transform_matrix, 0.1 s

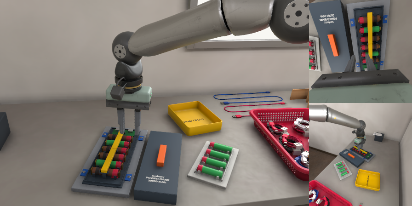R 549 -432 908, 0 0 -100, 95 -30 0, 30. Camera 604 216 1301, -17 -89 -43, -98 17 3
matrix: 0.297 0.955 -0.002 0.549 0.955 -0.297 0.002 -0.432 0.002 -0.003 -1.000 0.908; gripper: 0.030

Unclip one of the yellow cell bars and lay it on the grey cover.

matrix: 0.299 0.954 0.001 0.578 0.954 -0.299 -0.001 -0.455 -0.001 0.002 -1.000 0.900
